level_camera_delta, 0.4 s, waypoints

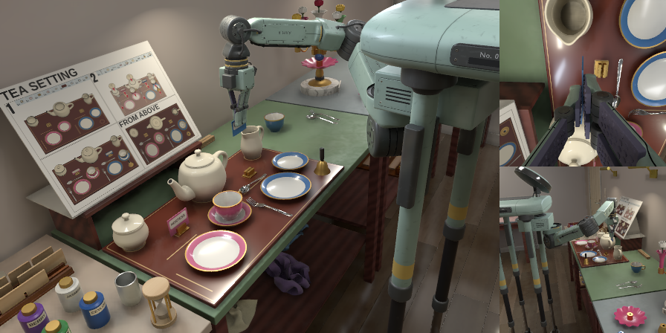R -75 470 1126, -7 100 -7, 83 2 -56, 1. Base. Camera 643, -4 49 87, 100 9 0

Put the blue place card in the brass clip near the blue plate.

R515566458499502501499 B500500500
